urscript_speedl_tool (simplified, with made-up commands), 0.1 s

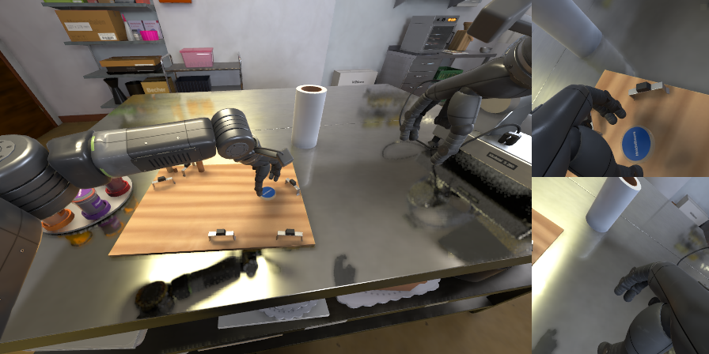R 275 168 285, 0 100 0, 1 0 100, 61, tips 15 9 124, 24 85 125, 6 84 125, -10 40 66, -21 39 59. L 3 359 392, -1 100 -1, -51 -2 -86, 61, tips 15 -9 125, 23 -85 125, 7 -85 125, -10 -40 66, -21 -39 60. Base. Head 0 30. Camera 416, 0 65 76, 100 0 0

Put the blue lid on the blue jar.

right: speedl(in_tool([0.000, 0.000, 0.000, 0.00, 0.00, 0.00]), a=5)
right: rq_move(92)
right: set_thumb([0.000, 0.000, 0.000])
right: set_index([0.000, 0.000, 0.000])
right: set_middle([0.000, 0.000, 0.000])
right: set_ring([0.000, 0.000, 0.000])
right: set_little([0.000, 0.000, 0.000])
left: speedl(in_tool([0.000, 0.000, 0.000, 0.00, 0.00, 0.00]), a=5)
left: rq_move(92)
left: set_thumb([0.000, 0.000, 0.000])
left: set_index([0.000, 0.000, 0.000])
left: set_middle([0.000, 0.000, 0.000])
left: set_ring([0.000, 0.000, 0.000])
left: set_little([0.000, 0.000, 0.000])
set_base([0.000, 0.000, 0.00])
set_head([0.00, 0.00])
